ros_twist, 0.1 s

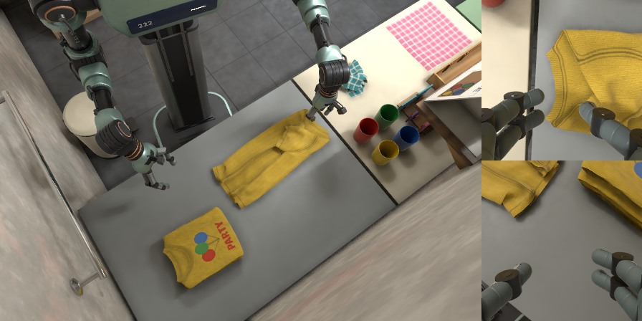R 382 -169 121, 31 36 -88, 77 -64 0, 59, tips 0 -39 145, 12 38 147, -12 38 147. L 358 379 87, 5 1 -100, 26 -96 0, 34, tips 0 26 146, 12 -25 147, -12 -25 147. Base. Camera 773 -89 1197, -30 13 -94, 37 93 1

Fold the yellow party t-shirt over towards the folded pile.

right_twist: {linear: {x: 0.000, y: 0.000, z: 0.000}, angular: {x: 0.00, y: 0.00, z: 0.00}}
right_gripper: {position: 0.060}
right_thumb: {thumb_x: 0.000, thumb_y: 0.000, thumb_z: 0.000}
right_index: {index_x: 0.000, index_y: 0.000, index_z: 0.000}
right_middle: {middle_x: 0.000, middle_y: 0.000, middle_z: 0.000}
left_twist: {linear: {x: -0.051, y: 0.097, z: 0.001}, angular: {x: -0.02, y: 0.01, z: 0.18}}
left_gripper: {position: 0.034}
left_thumb: {thumb_x: 0.000, thumb_y: 0.000, thumb_z: 0.000}
left_index: {index_x: 0.000, index_y: 0.000, index_z: 0.000}
left_middle: {middle_x: 0.000, middle_y: 0.000, middle_z: 0.000}
cmd_vel: {linear: {x: -0.026, y: -0.032}, angular: {z: -0.18}}
